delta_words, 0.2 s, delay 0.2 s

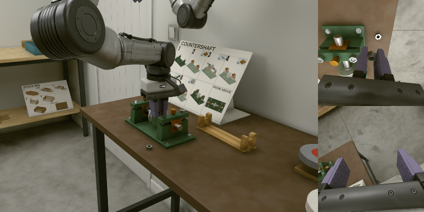R -109 -17 1451, -74 64 -22, -27 1 96, 94. L 3 310 798, 1 100 0, -91 0 -42, 16. Base. Camera 437, 1 34 94, 100 -2 0

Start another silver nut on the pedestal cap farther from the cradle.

R right 0 L left 31 up 10 away 71 ccw 36 close 16
